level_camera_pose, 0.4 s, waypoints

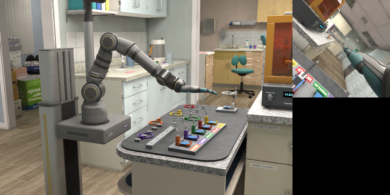R 249 322 1461, 42 88 -23, 77 -48 -42, 25, tips 46 87 62, 23 120 81, 4 129 86. Base. Camera 481, 0 19 98, 100 1 0
R562581615542588477577452458025t500500500i500500500m500500500 B500500500

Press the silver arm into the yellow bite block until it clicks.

R562580615542588477577452458024 B502594501
